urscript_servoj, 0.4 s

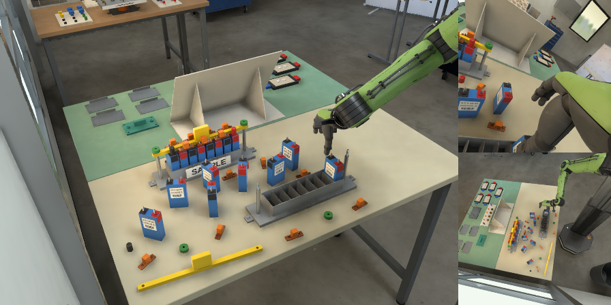R joints -38 52 113 -89 121, 225 -502 179, 2 -15 -99, -5 -99 15, 75, tips 15 2 125, 24 92 126, 7 91 125, -10 40 66. Torso joints 944. Base. Camera 605 429 879, -9 -79 -60, -99 14 -4
servoj([-0.6579, 0.8997, 1.9758, -1.5454, 2.1171])
rq_move(56)
set_thumb([0.015, 0.002, 0.125])
set_index([0.024, 0.092, 0.126])
set_middle([0.007, 0.091, 0.125])
set_ring([-0.010, 0.040, 0.066])
set_torso([0.944])
set_base([0.000, 0.000, 0.0000])

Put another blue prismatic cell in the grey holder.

servoj([-0.3463, 0.7535, 1.7673, -1.7208, 2.0718])
set_thumb([0.016, 0.002, 0.125])
set_base([0.000, 0.000, -0.0001])
